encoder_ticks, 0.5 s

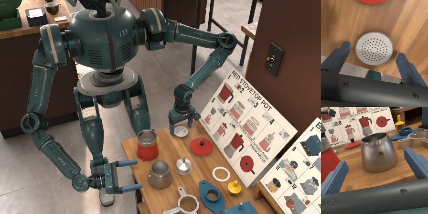R joints 42 27 -65 58 -21 56 -116, 524 -28 57, 15 99 -1, 99 -15 -1, 102. L joints 77 61 -108 124 -112 70 -103, 336 241 27, 0 0 -100, 17 -99 0, 84. Torso joints 413. Base. Camera 1219 -190 1035, -70 26 -67, 35 94 0
2523,2352,1309,2709,1806,2680,727,102,2927,2745,821,3455,769,2842,878,84,413,0,0,2048

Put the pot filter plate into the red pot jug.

2523,2352,1309,2709,1806,2680,728,102,2913,2737,815,3444,751,2831,883,84,413,0,0,2048
